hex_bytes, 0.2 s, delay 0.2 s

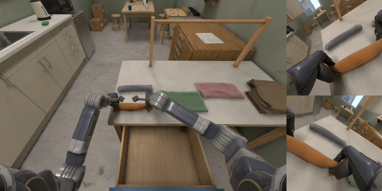R 22 573 430, -15 99 5, -1 -5 100, 8, tips 15 27 125, 17 50 125, 5 49 127, -13 47 121, -28 86 110. L -160 575 429, 16 99 4, 1 4 -100, 7, tips 15 -30 125, 18 -52 126, 4 -51 126, -13 -48 122, -28 -49 109. Base. Head 0 48. Camera 1415, 0 74 67, 100 0 0

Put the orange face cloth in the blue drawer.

8047FF7E2800800800FE87FD8127F37F67F37FE8008008008008008008008008007FF7FD7DF800800800FFF8067AE7D17FA81D7F17FB810800800800800800800800800800800800800
